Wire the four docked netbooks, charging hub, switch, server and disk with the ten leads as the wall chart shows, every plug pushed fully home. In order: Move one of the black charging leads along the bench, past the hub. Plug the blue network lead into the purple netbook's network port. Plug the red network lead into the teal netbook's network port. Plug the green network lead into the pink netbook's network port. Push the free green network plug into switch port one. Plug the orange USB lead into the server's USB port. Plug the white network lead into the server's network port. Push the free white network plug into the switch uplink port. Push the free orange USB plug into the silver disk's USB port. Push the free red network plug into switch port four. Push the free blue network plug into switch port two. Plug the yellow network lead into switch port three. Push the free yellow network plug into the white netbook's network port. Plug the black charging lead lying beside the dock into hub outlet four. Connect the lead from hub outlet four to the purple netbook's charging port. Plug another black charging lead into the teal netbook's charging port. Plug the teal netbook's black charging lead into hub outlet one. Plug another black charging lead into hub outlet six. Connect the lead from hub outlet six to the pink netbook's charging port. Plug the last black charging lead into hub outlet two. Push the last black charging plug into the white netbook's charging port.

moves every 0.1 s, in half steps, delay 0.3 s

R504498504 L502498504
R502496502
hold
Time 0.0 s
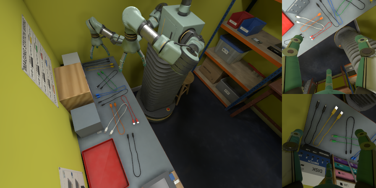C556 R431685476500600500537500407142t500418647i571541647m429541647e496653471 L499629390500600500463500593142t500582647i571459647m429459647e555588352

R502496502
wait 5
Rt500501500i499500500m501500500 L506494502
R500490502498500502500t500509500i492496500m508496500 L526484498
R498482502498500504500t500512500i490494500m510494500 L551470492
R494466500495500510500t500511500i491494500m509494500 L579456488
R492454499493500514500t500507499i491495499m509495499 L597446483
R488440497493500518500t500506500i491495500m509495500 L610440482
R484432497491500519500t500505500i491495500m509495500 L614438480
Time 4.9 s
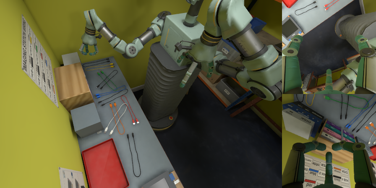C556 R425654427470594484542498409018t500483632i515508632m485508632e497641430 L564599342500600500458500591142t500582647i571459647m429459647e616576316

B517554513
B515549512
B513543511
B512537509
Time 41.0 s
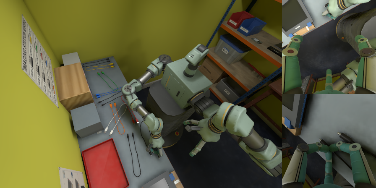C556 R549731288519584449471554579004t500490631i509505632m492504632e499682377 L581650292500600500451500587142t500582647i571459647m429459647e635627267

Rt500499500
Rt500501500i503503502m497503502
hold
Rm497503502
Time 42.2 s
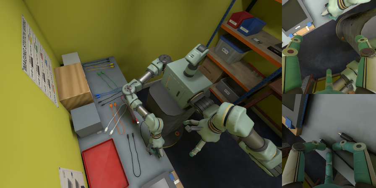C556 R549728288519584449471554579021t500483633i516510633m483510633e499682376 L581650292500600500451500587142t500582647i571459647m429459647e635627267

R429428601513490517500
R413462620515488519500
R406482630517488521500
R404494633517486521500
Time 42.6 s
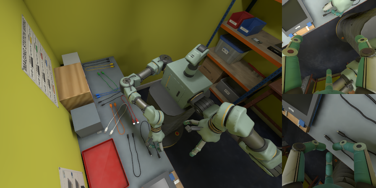C556 R544712295516586452466550579020t500483633i515509633m485509633e495668379 L581650292500600500451500587142t500582647i571459647m429459647e635627267

R404500633516486523500
R404500633516486525500
R404500633516484527500
R406500634516484529500
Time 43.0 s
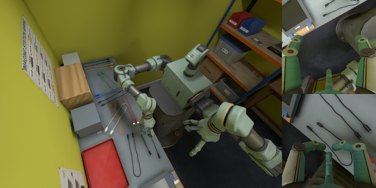C556 R528709316509591461455539580019t500483633i515508632m485509633e485659395 L580650292500600500451500587142t500582647i571459647m429459647e635627267

R406500634516484529500
R406500634514484531500
R404500633514484531500
R404500633512484531500
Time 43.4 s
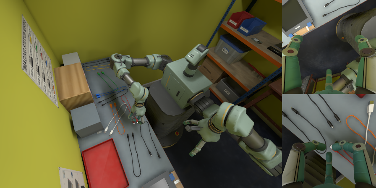C556 R514709335499595468444526579019t500483633i515508632m485509633e478652414 L581650292500600500451500587142t500582647i571459647m429459647e635627267

R404500633512484531500
R406502634512486531500
R406502634510486531500
R406502634508486531500
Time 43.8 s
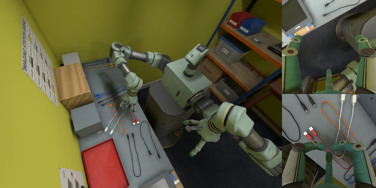C556 R498710356485595474434510574019t500483633i515508632m485509633e475646434 L581650292500600500451500587142t500582647i571459647m429459647e635627267

R404500633506486529500
R402500631506486529500
R399502623506488527500
R391502600504490524500
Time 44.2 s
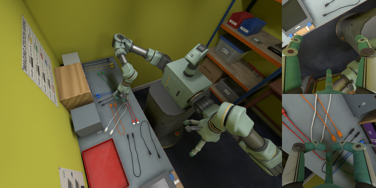C556 R480710381469592477427493568019t500483633i515508632m485509633e477644458 L581650292500600500451500587142t500582647i571459647m429459647e635627267

R383502570504490522500
R386502528503492518500
R394502494503494516500
R410510475501496510500
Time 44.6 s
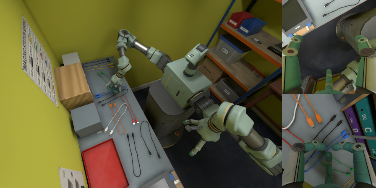C556 R462711400458588477424480562019t500483633i515508632m485509633e484649481 L581650292500600500451500587142t500582647i571459647m429459647e635627267

R430518473
R455526481
R477528490
R492520495
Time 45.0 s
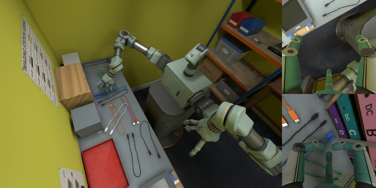C556 R446712400452585476424474559019t500483633i515508632m485509633e485652483 L580650292500600500451500587142t500582647i571459647m429459647e635627267

R498510500
hold
hold
hold
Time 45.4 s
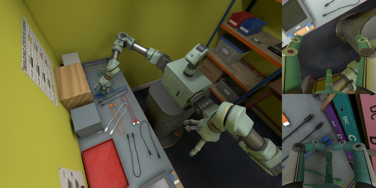C556 R440716398452584476424473559019t500483633i515508632m485509633e482654480 L580650292500600500451500587142t500582647i571459647m429459647e635627267

hold
hold
R502498500
R502498498
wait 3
R494524494
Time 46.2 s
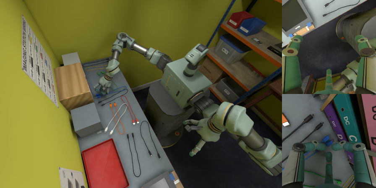C556 R440717397452584476424473559019t500483633i515508632m485509633e482655480 L580650292500600500451500587142t500582647i571459647m429459647e635627267

R487548487500500502500
R485566483
R487566485
R495554492
R498540496
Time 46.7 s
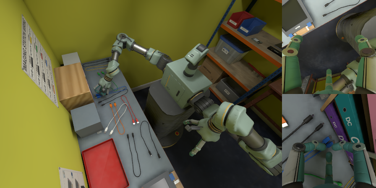C556 R439720396452584476424473559019t500483633i515508632m485509633e481656478 L581650292500600500451500587142t500582647i571459647m429459647e635627267

R500522500
hold
R500510500
Rt500504500i496498500m501498502
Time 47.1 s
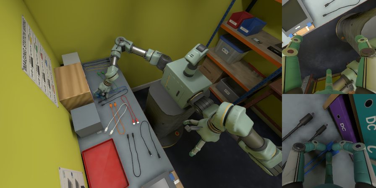C556 R437729394451584476424472559018t500483633i515508632m486508632e479661475 L580650292500600500451500587142t500582647i571459647m429459647e635627267

Rt500504500
Rt500504500i496498500m501498502
Rt500504500i498499500m499499502
Rt500504500i500501500m497501502
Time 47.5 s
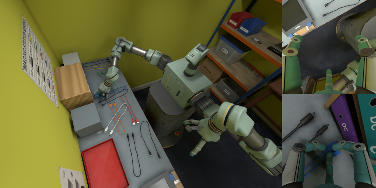C556 R438730394451584476424472559015t500484632i514508633m488508630e479662475 L581650292500600500451500587142t500582647i571459647m429459647e635627267

Rt500500499i499500500m498500502
Rt500502498i495497497m502498499
Rt500502498i494496497m503497499
R498506502
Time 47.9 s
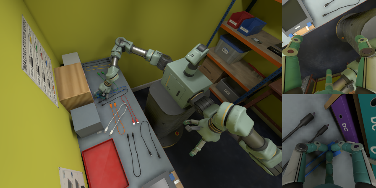C556 R438730394451584476424472559010t500488633i512507633m490507631e479662475 L581650292500600500451500587142t500582647i571459647m429459647e635627267

R498504502
R498502502
R498500502
R500498502e500496500
R500494502e500492498
R502488502
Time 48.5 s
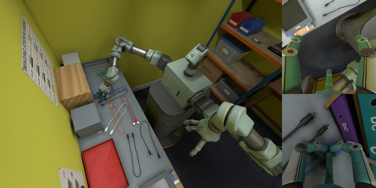C556 R438730394451584476424472559008t500488632i510505631m490507630e479662475 L581650292500600500451500587142t500582647i571459647m429459647e635627267

R502480502t500503498
R502472502t500503499m501498500
R502462502t500502499i501501501m500499500
R502458502
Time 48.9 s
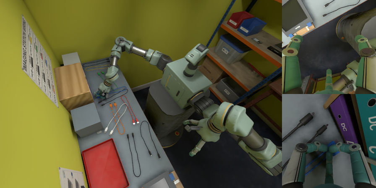C556 R437729394451584476424472559004t500488632i507504630m491506630e479660475 L580650292500600500451500587142t500582647i571459647m429459647e635627267

R504460500t500502499m501498500
R502468500
R502478500
hold
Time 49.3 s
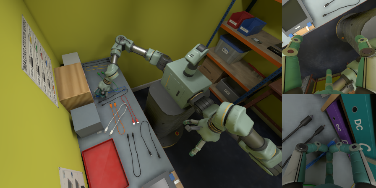C556 R438724394451584476424473559005t500489632i507504630m491507631e480658476 L581650292500600500451500587142t500582647i571459647m429459647e635627267

hold
hold
hold
R502470504500502502500t500504498i498498499m503496497
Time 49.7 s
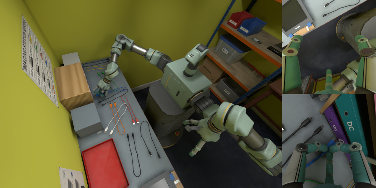C556 R438721394451584476424473559005t500489632i507504630m491507632e480656476 L580650292500600500451500587142t500582647i571459647m429459647e635627267

R499444514500502506500i497498499m504496497
R495434546499504510500m504496496
R490446582501504514500t500505497i498499499m505495496
R484472611501504518500i498499499
R481494625501504520500m504495497
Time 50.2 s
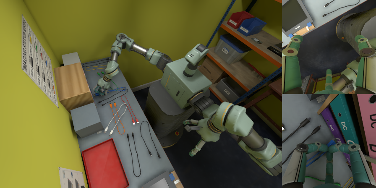C556 R437716395449583476425471560003t500489633i506503630m492507632e481655477 L580650292500600500451500587142t500582647i571459647m429459647e635627267

R479512627501506520500
R477522623503506518500
R472528608503504516500
R465532590501504514500
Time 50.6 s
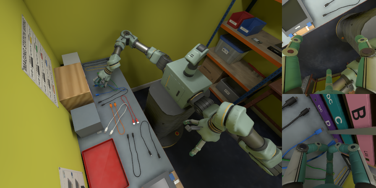C556 R434711413441578478430464561002t500489633i505503630m492507631e488656490 L581650292500600500451500587142t500582647i571459647m429459647e635627267

R460536559e522518526
R456538531502502506500
R461532507
R470524494
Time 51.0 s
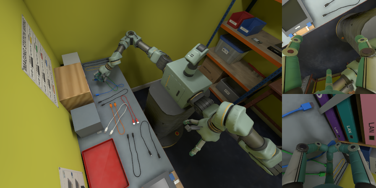C556 R429716430434572480435458563002t500489633i505503630m492507631e498663504 L580650292500600500451500587142t500582647i571459647m429459647e635627267

R482512493
hold
Rm503494498
R502498500
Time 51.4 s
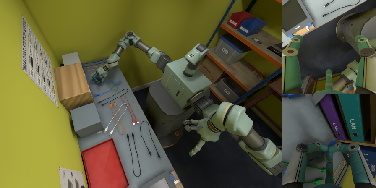C556 R423721432433571481436456563002t500489633i505503630m492507631e497664503 L580650292500600500451500587142t500582647i571459647m429459647e635627267

hold
hold
hold
R500496500498500500500
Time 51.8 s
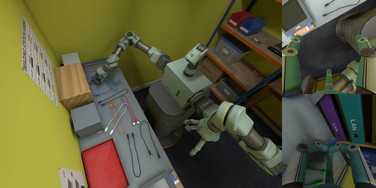C556 R422722431432571481436456563002t500489633i505503630m492507632e496664502 L580650292500600500451500587142t500582647i571459647m429459647e635627267

R498496500496500496500
R492496497495500492500
R490494495493498489500
R488494493493498489500
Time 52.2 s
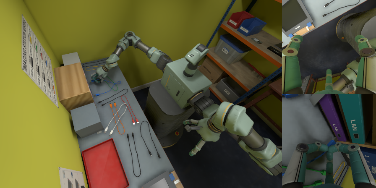C556 R422722431433571480436456563002t500489633i505503630m492507632e496664502 L580650292500600500451500587142t500582647i571459647m429459647e635627267

R488494495495498492500
R488494495496498494500
R490496495
R492498497
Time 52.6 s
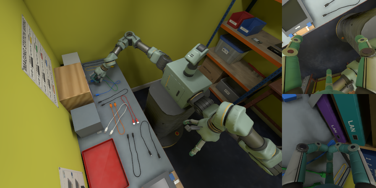C556 R420722430437574477433462564002t500489633i505503630m492507632e496664501 L580650292500600500451500587142t500582647i571459647m429459647e635627267

R494500500
R496500500
R496500502
R496500500
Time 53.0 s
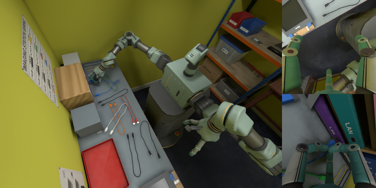C556 R418722430439575476432465564002t500489633i505503630m492507632e494663500 L580650292500600500451500587142t500582647i571459647m429459647e635627267

R496496500t500506496i497499498m505495496
R494494498t500507496i496498497m506494495
R492494495t500508495i494497496m507494494
R488494495t500509495m508493493
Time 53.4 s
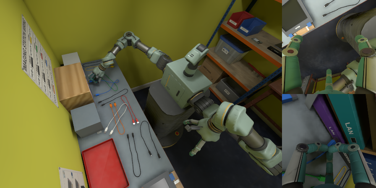C556 R418723430439575476432465564002t500489633i505502630m492507632e494663500 L581650292500600500451500587142t500582647i571459647m429459647e635627267

R484496495t500510494i493496495m510492492
R480496495t500511493i492496493m511492491
R476496494
R474496494
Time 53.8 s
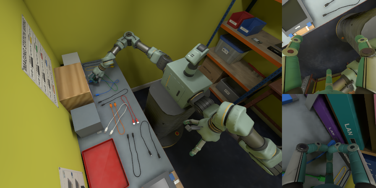C556 R418722429439576476431465564001t500489633i505502630m492506632e494663499 L581650292500600500451500587142t500582647i571459647m429459647e635627267

R471496492
R469496492
R500502502500500500500
R514504505
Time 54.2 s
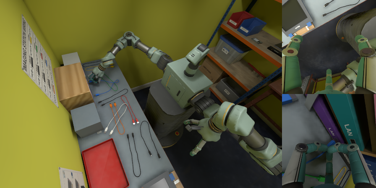C556 R417722429440576476431465564002t500488632i504501629m492506631e493663498 L581650292500600500451500587142t500582647i571459647m429459647e635627267

hold
hold
hold
hold
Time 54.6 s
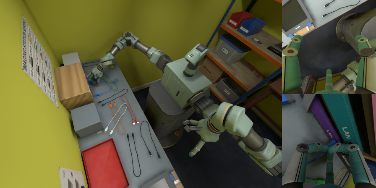C556 R416723428439576476431465563001t500490633i505503630m493508632e492663498 L580650292500600500451500587142t500582647i571459647m429459647e635627267

R508498505i492495494m510491492
R508498505t500503497i498499498m503495496
Rt500495499i506504501m495499499
R510496505t500492501i509506503m492501501
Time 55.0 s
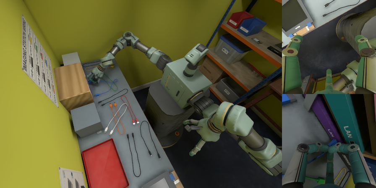C556 R416723428440576476431465563000t500491633i505503630m493508632e493663498 L580650292500600500451500587142t500582647i571459647m429459647e635627267

R525478510500500498500t500491501i509505503
R547458513500502496500t500495501
R578444502499504490500t500499500
R602444481497506482500
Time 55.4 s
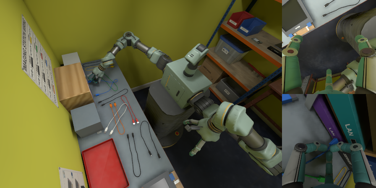C556 R418723429440576476431465564012t500485633i511507632m489507632e494663499 L580650292500600500451500587142t500582647i571459647m429459647e635627267

R612454452498508474500m499500500
R611470428496510468500
R609482410496510466500e458454441
R605490401495512464500
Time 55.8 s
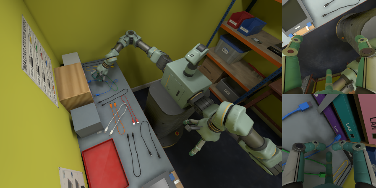C556 R430715429444579477431470566018t500483633i515508633m486508633e497662503 L581650292500600500451500587142t500582647i571459647m429459647e635627267

R605492399495512462500
R603494399493512459500
R603494399491512457500
R603494399489514457500
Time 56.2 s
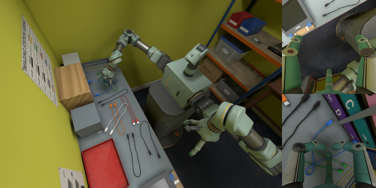C556 R448712414459588477431485570018t500483633i515508633m485508633e492656496 L580650292500600500451500587142t500582647i571459647m429459647e635627267

R603494399487514457500
R603496399485514457500e463498423
R601496401483514459500e467504425
R601496401483514459500e469510426
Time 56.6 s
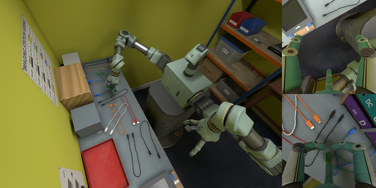C556 R463712399476594476434502575018t500483633i515508633m485508633e485651483 L580650292500600500451500587142t500582647i571459647m429459647e635627267

R601496401481514461500e471518426
R603496401481512463500
R601496401480512465500
R601496405482510469500
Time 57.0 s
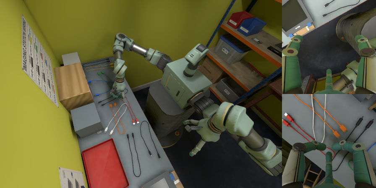C556 R482712380498595468445526580018t500483633i515508633m485508633e479651471 L581650292500600500451500587142t500582647i571459647m429459647e635627267

R595498411484510473500
R586502418486508477500
R573508431487508481500
R562516444489506483500
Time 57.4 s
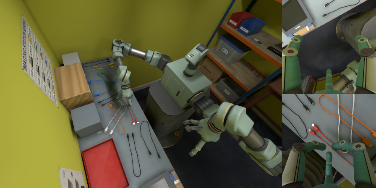C556 R498711364513590458457543579018t500483633i515508633m485508633e475655458 L581650292500600500451500587142t500582647i571459647m429459647e635627267

R543524463
R526528480494502494500
R511522493
hold
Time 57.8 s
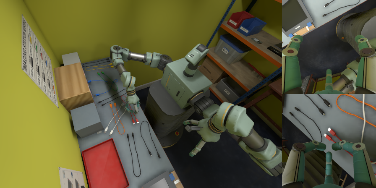C556 R510713352521585452466552578018t500483633i515508633m485508633e472660446 L581650292500600500451500587142t500582647i571459647m429459647e635627267

hold
R502498502498500500500
hold
hold
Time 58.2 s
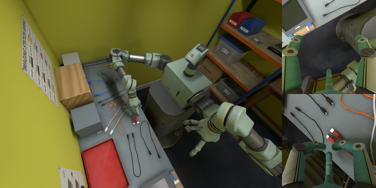C556 R512717350522584451467554577018t500483633i515508633m485508633e472664444 L581650292500600500451500587142t500582647i571459647m429459647e635627267

R500518494500506500500
R501538488500514500500e499522480
R503552484500518500500e498532478
R503552484498520502500e498534478
R503548488498516502500e499532484
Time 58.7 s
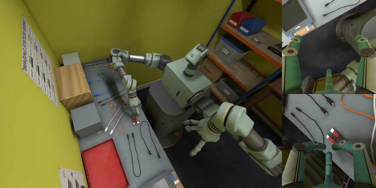C556 R512717350522584450468555577018t500483633i515508633m485508633e472665444 L581650292500600500451500587142t500582647i571459647m429459647e635627267

R503542492
R502534498500506500500
R502526500
R502516502
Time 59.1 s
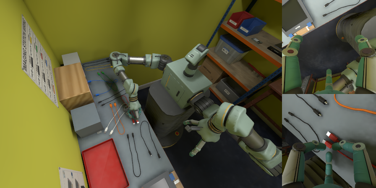C556 R512726347516584448475555580018t500483633i515508633m485508633e472670440 L581650292500600500451500587142t500582647i571459647m429459647e635627267

hold
Rt500505500i498501502m504498500
Ri497501502
Rt500505500i497501502m505498500
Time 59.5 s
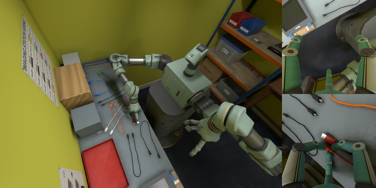C556 R512730346515584447477555580017t500483633i514506631m485508633e472673439 L581650292500600500451500587142t500582647i571459647m429459647e635627267

Rt500500499i496500502m501500500
Ri496499501
Ri496499501
Rt500501499i499501499m503499498
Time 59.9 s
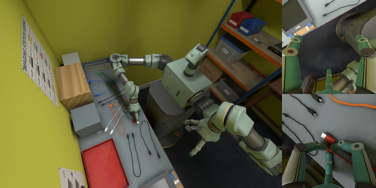C556 R512730346514584447477555580013t500486633i512506631m487507633e472673439 L581650292500600500451500587142t500582647i571459647m429459647e635627267

Rt500504499i497500498m506498497
hold
R502504500t500503499m506498497
R502504500
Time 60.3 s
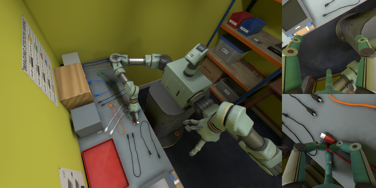C556 R512730346514584447478555581011t500485632i510504632m486506633e472673439 L580650292500600500451500587142t500582647i571459647m429459647e635627267

R500502500i497500499
R500498500
R502496500
R502490500
